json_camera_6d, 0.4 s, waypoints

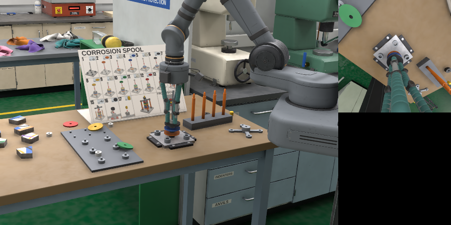R 12 22 1550, -3 95 31, -51 -28 81, 18. Camera 1401, 3 -95 -32
{"arm": {"position": [0.012, 0.022, 1.550], "rotation": [-0.857, 0.138, -0.496, -0.514, -0.284, 0.809], "gripper": 0.018}}

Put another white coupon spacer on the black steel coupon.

{"arm": {"position": [0.012, 0.020, 1.549], "rotation": [-0.857, 0.138, -0.496, -0.514, -0.284, 0.809], "gripper": 0.058}}
